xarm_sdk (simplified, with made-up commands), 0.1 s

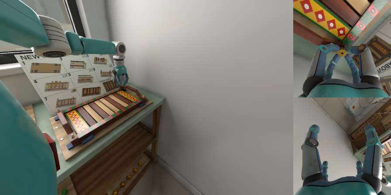R 444 -61 394, 0 0 -100, 0 100 0, 126, tips 0 -73 123, 72 0 123, 0 72 123, -72 0 123. L 475 578 62, -4 0 -100, -99 16 3, 21, tips 0 18 121, 18 0 122, 0 -17 121, -18 0 123. Base. Head 42 32. Camera 143 60 331, 63 57 -53, 67 -74 0
right.set_servo_cartesian([444.3, -61.1, 394.3, 180.0, -0.1, 180.0])
right.set_gripper_position(850)
right.move_thumb(0.0, -72.6, 123.2)
right.move_index(72.4, 0.0, 123.3)
right.move_middle(0.0, 72.4, 123.3)
right.move_ring(-72.4, 0.0, 123.3)
left.set_servo_cartesian([475.5, 577.9, 62.2, 178.0, -0.4, -99.0])
left.set_gripper_position(139)
left.move_thumb(0.0, 17.6, 121.3)
left.move_index(17.7, 0.0, 122.0)
left.move_middle(0.0, -16.5, 120.8)
left.move_ring(-18.4, 0.0, 122.6)
base.move(0.0, 0.0, 0.0)
head.move(41.9, 31.9)

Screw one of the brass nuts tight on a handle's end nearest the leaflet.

right.set_servo_cartesian([444.4, -61.1, 394.4, 180.0, 0.0, 180.0])
left.set_servo_cartesian([475.0, 578.1, 62.4, 177.9, -0.2, -97.9])
left.set_gripper_position(125)
left.move_thumb(0.0, 17.0, 121.5)
left.move_index(18.0, 0.0, 122.6)
left.move_middle(0.0, -14.8, 120.0)
left.move_ring(-17.2, 0.0, 122.2)
